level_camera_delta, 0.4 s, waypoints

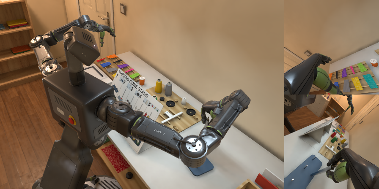R 322 769 797, 0 100 0, -59 0 81, 10, tips 15 29 125, 24 54 126, 6 54 126, -10 40 66, -21 39 60. L -210 678 1458, 17 96 20, -62 26 -74, 96, tips 15 12 123, 21 -106 124, 4 -106 125, -13 -107 122, -28 -104 102. Base. Camera 1008, 2 61 79, 100 -2 0

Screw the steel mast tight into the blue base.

R501500499500504500490t501519495i498490496m499493496r500500497l500500497 L500500499 B500500500
